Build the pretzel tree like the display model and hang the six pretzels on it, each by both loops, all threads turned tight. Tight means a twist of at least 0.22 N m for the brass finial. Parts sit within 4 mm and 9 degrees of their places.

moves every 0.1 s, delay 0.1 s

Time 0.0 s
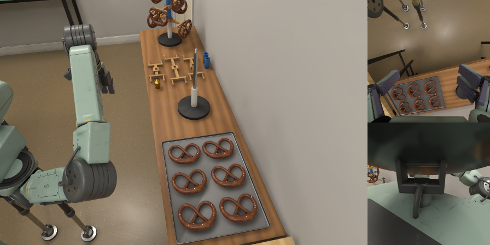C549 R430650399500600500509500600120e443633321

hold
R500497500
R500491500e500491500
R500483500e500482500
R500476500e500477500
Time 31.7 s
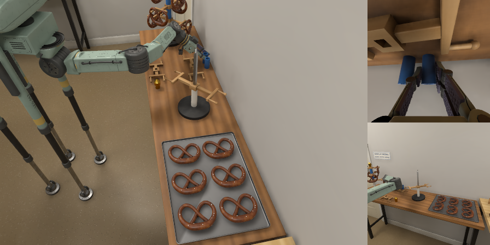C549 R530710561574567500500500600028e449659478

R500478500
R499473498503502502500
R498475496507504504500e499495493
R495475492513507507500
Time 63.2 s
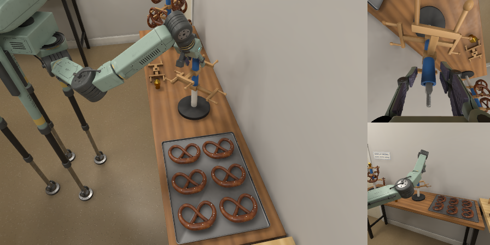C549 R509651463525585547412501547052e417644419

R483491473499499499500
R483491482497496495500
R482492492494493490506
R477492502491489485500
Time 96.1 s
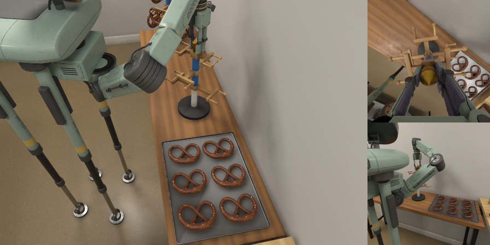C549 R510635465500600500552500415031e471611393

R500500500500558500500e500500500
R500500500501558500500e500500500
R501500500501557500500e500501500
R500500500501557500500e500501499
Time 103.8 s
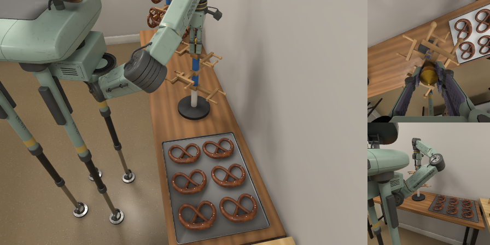C549 R510635466500600500461500408031e471611393

R500500500500558500500e500500499
R500500500500558500500e500500499
R500500500500557500500e500500500
R499500500500558500500e500500500
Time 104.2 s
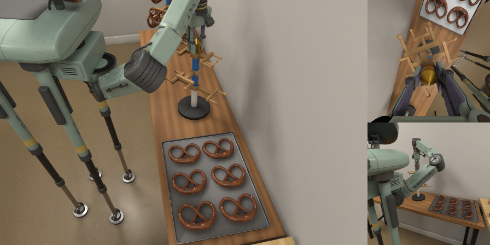C549 R510635466500600500405500468031e471611393

R499500500500554500500e500501500
R499500500500534500500
R499500500500513500500e500500500
hold
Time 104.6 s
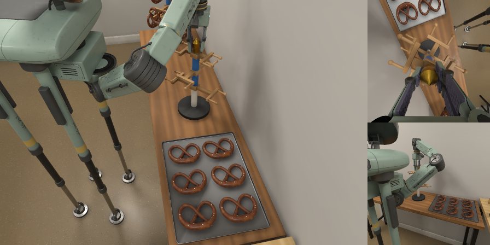C549 R510635466500600500402500519031e470611393

hold
R499500500500499500515
hold
hold
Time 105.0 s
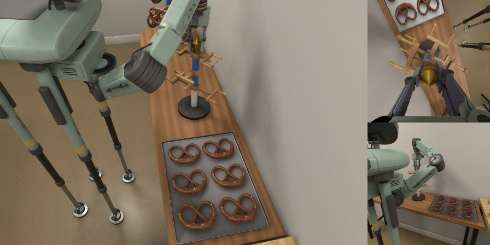C549 R510635466500600500402500519034e471611393

hold
hold
hold
R500500500500496500500
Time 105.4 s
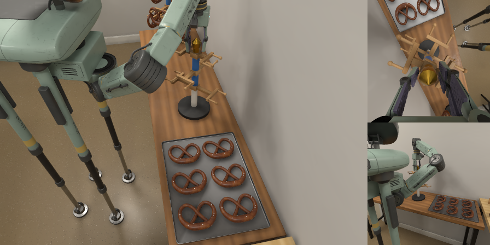C549 R510635466500600500402500519046e471611393

R500500500500477500500
R500500500500455500500
R501500500500444500500e516516502
R501500500500443500500e506506501
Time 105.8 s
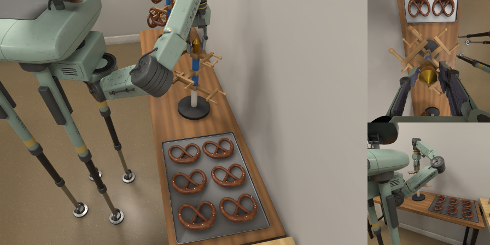C549 R510635466500600500403500475046e475616393

R499499500500443499500e500500500
R499500500500442499500e499499500
R500500500500441500500e500500500
R500500500500442500500e500499501
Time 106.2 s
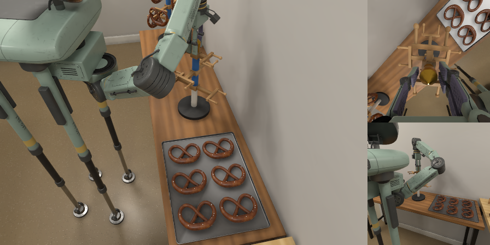C549 R510635466501600500455500411046e476617393

R500500500500443500500e500499500
R500500500500443500500e500499500
R500500500500441500500e500499501
R500500500500443500500e500500501
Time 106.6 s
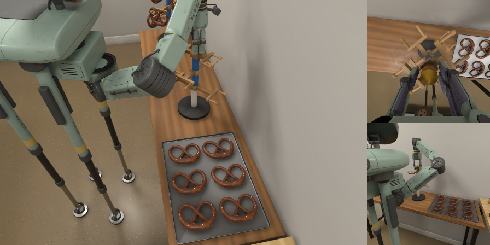C549 R510635466500600500547500412046e477617393

R500500500500443500500e500500500
R500500500500441499500e500499500
R500500500500441499500e499499500
R500500500500442500500e500500500
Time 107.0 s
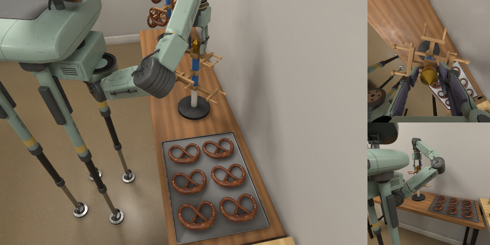C549 R510635466501600500597499476046e476617393

R500500500500442500500e500500501
R500500500500442500500e500500500
R500500500500442500500e500500500
R500500500500441500500e500499500
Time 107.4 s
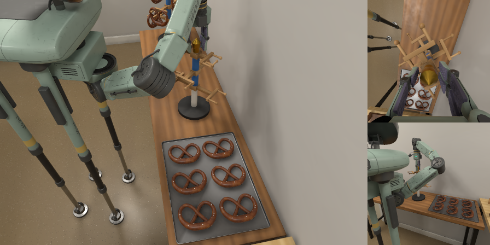C549 R510635466500600500582500558046e476617393

R500500500500442500500e499499500
R500500500500442500500e499499500
R500500500500442499500e500500501
R500500500500446499475e500500500
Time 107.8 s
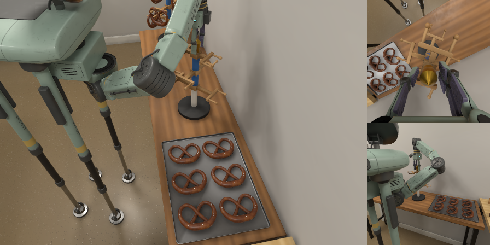C549 R510635466500600500522500598046e476617393

R500500500500465500500
R500500500499486500500
hold
R500500500500500500500
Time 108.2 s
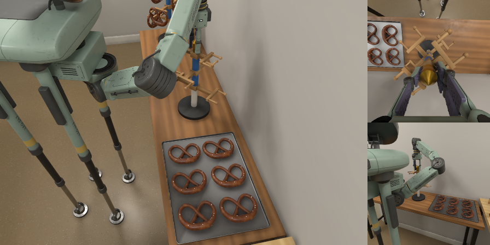C549 R510635465500600500480501598033e477618394

hold
hold
hold
hold
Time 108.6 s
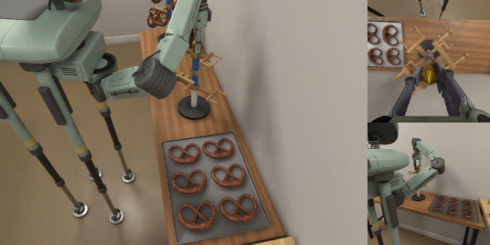C549 R510635465500600500480500598031e477618394

hold
R500500501500524500500e485485498
R500500501500548500500
R500500501500558500500e484484499
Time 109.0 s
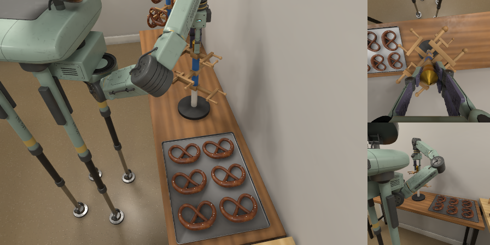C549 R510635465500600500512500599031e472612393

R500500501500559500500e495496500
R500500501500558500500e500500500
R500500501500558500500e500500500
R500500500500557500500e500501499
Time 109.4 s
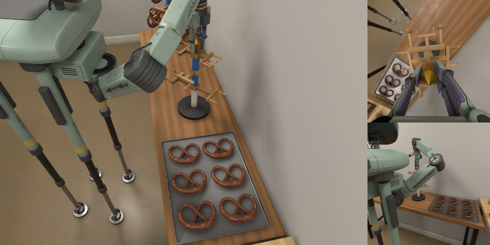C549 R510635466500600500576500564031e471611393

R500500500500558500500e500501500
R500500500500558500500e500501499
R500500500500559500500e500500499
R500500500500560500500e500500499
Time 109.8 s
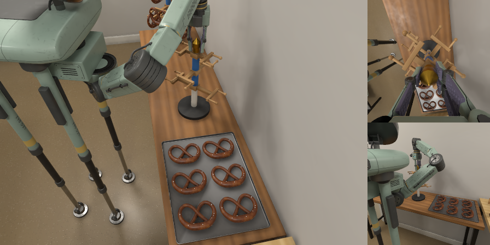C549 R510635466500600500599500486031e471611393

R499500500500559500500e500500500
R499500500500558500500e500501500
R499500500500558500500e500500500
R499500500500558500500e500500500
